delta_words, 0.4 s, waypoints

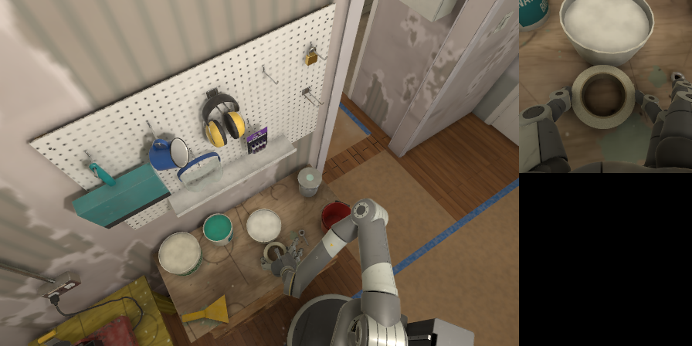R -3 1492 386, -24 75 62, 92 -3 38, 102, tips 0 -67 177, 30 115 165, 0 58 178, -30 116 164. Camera 1519, -5 87 49, 100 6 0

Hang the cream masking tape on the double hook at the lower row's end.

R up 5 near 1 tipaway 0 close 13t500507500i500490507m500491500r500489507
